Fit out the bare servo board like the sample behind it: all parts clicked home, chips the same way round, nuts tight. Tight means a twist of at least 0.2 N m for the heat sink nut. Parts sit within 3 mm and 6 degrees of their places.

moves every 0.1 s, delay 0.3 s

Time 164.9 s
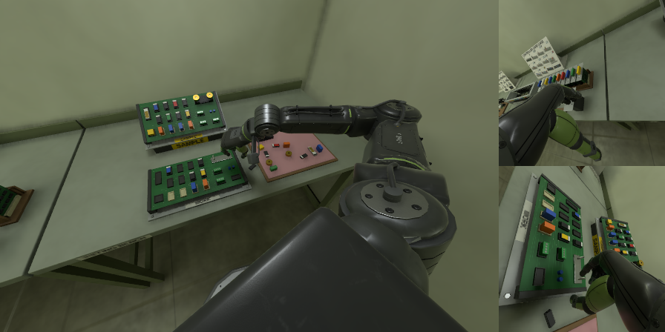C551 R489611356501595532400499507024t515520625i515574626m507543574r490540566l479539559e588560331 L361565259501600500575500433096t515512623i521394624m504394625r487393622l472396602e377557178 E464551

R520503502507472503500
R519505502507473504500
R518508502507473505500
R517512502506473505500
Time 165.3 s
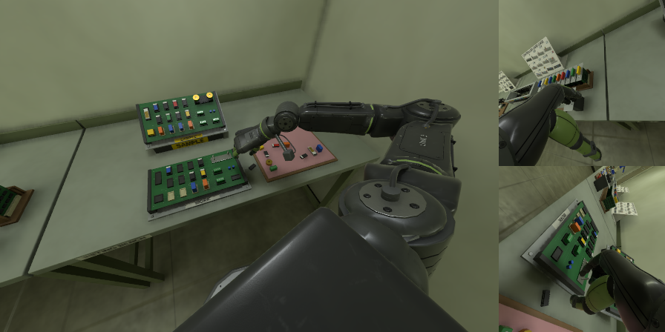C551 R498612357480590540410498457024t515519625i515574626m507543574r490540566l479539559e596556324 L361565259501600500575500433096t515512623i521394624m504394625r487393622l472396602e377557178 E464551

R513515502505478504500
R507519500503486503500
R502516499501493502500
R500507500
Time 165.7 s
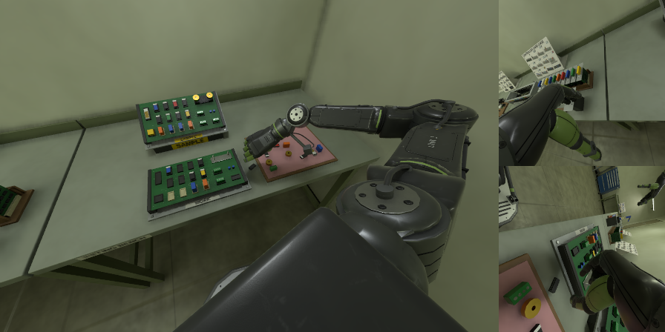C551 R504618358461584537430498429024t515519625i515574626m507543574r490540566l479539559e598556322 L360565259501600500575500433096t515512623i521394624m504394625r487393622l472396602e377557178 E464551

R500501499
hold
hold
R500502500
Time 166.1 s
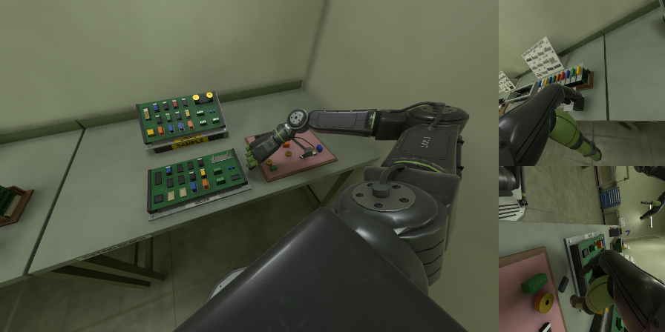C551 R504622358458584535432497426024t515519625i515574626m507543574r490540566l479539559e597557323 L361565259501600500575500433096t515512623i521394624m504394625r487393622l472396602e377557178 E464551

R499507501501499499500
R499512501
R499515501
R500514500
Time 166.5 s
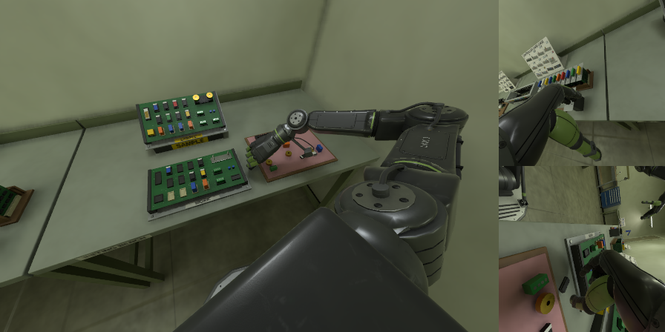C551 R503624358459584535433498426024t515519625i515574626m507543574r490540566l479539559e597558323 L360565259501600500575500433096t515512623i521394624m504394625r487393622l472396602e377557178 E464551

R501512499t501502500i500497500
R501508499t501506500i500493500
R501506499
Rt502504500i500493499
